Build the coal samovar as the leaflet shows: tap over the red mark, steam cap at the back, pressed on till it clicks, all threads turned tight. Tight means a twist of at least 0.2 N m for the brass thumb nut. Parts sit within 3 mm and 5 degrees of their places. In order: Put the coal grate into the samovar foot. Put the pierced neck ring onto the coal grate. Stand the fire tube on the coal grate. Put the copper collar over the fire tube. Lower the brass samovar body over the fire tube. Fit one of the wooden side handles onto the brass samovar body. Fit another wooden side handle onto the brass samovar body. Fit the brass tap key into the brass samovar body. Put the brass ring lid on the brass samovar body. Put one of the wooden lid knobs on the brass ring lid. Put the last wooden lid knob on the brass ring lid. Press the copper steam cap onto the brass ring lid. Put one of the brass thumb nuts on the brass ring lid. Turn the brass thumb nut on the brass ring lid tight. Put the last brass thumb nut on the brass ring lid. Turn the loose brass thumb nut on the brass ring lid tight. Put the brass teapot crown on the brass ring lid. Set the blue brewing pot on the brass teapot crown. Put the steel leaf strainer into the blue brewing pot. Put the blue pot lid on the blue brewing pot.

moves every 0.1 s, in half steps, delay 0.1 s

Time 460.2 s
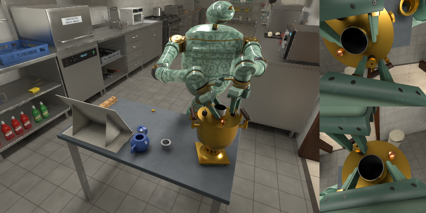C531 R573627440558577473459500409075e499602511 L589621441499600501556499583034e631585496

L502498501499386498500
L502496501498386499500
L500498500498388499500
L499498502500388500500
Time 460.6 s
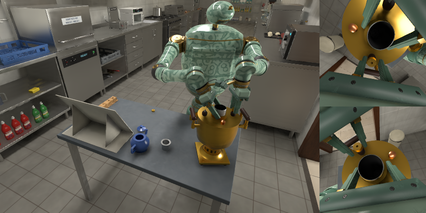C531 R573627440558577473459500409075e499602511 L589621441499600500475499597034e633584495

L499498502500386500500
L502496501499386498500
L502498501499386498500
L499498502500388500500
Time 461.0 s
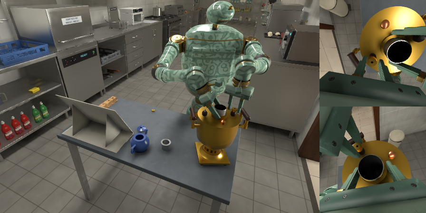C531 R573627440558577473459500409075e499602511 L589621441500600500411500545034e635581495

L499498502500388500500
L502498501498386499500
L502498501498386499500
L502496501498386499500
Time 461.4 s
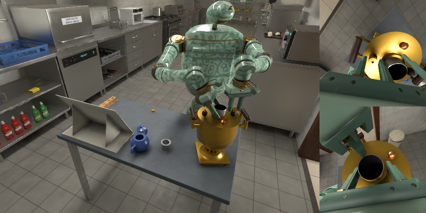C531 R573627440558577473459500409075e499602511 L589621441500600499407500463034e636579495

L502498501500388500500
L499498502500414500500
L499498502500456500500
hold
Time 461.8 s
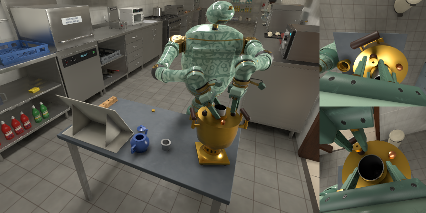C531 R573627440558577473459500409075e499602511 L589621441500600500444500417034e636577495

hold
hold
hold
L500498500498500499466
hold
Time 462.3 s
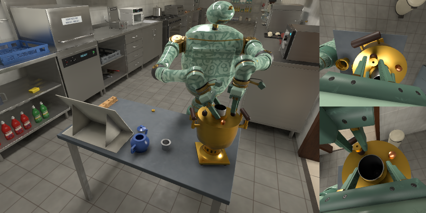C531 R573627440558577473459500409075e499602511 L589621441500600499445500416032e636577495

L501498502500500500500
hold
L499500502500526500500
L499500502502570501500
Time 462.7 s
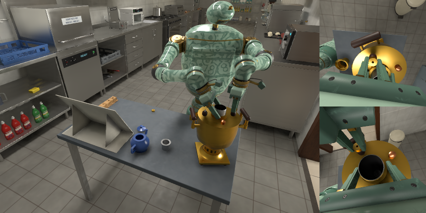C531 R573627440558577474459500409075e499602511 L589621441500600499439499421023e636577495

L499500502502602501500
L499500502502610501500
L499500502502612501500
L499500504502612501500
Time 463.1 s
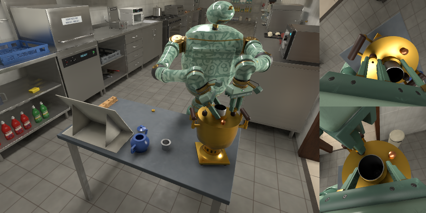C531 R573627440558577473459500409075e499602511 L589621441500600499401500487023e636580495

L499500504502612501500
L499500504502612501500
L499500504501612502500
L497500503501614502500
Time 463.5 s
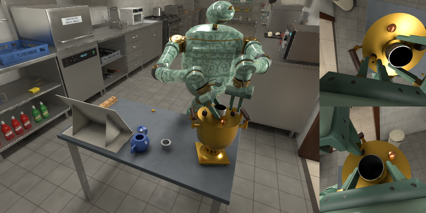C531 R573627440558577474459500409075e499602511 L589621440499600499417500556023e635582495

L497500505502614501500
L497502505504612501500
L497502505504612501500
L497502505503612503500
